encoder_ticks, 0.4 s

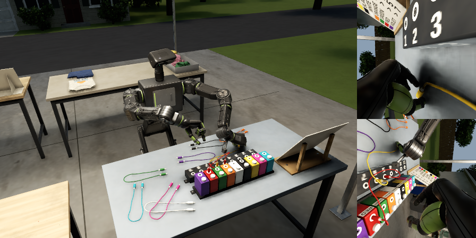R joints 98 13 -75 41 119 -65 -103, 689 -15 250, 65 26 -72, -38 93 0, 12, tips 15 28 124, 15 66 125, 7 43 74, -10 40 66, -22 39 59. L joints 92 25 -115 65 64 -105 79, 541 342 14, -51 39 -77, -60 -80 0, 12, tips 15 -28 125, 15 -66 125, 7 -44 74, -10 -40 66, -21 -39 59. Torso joints 357. Base. Camera 1576 -479 935, -81 32 -49, 39 92 -4
3160,2199,1190,2517,3406,1314,876,12,15,28,124,15,66,125,7,43,74,-10,40,66,-22,39,59,3095,2335,734,2788,2776,854,2943,12,15,-28,125,15,-66,125,7,-44,74,-10,-40,66,-21,-39,59,357,0,0,2048

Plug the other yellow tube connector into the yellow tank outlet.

3161,2200,1190,2518,3406,1314,876,11,16,28,124,15,66,125,7,43,74,-10,40,66,-21,39,58,3095,2336,734,2789,2776,854,2945,5,16,-32,124,15,-61,125,7,-44,74,-10,-40,66,-22,-39,59,357,0,0,2048
